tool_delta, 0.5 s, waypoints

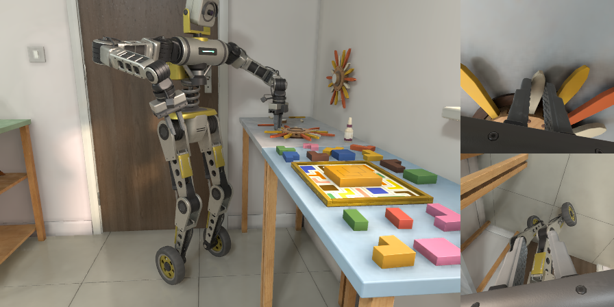R -181 204 1099, 21 92 34, -82 35 -45, 28. L 242 289 1626, -1 100 1, 67 0 75, 17. Base. Camera 1145, 0 26 97, 100 0 0

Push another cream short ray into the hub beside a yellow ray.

R502499501499500500500 L499506500500499506491 B500500500
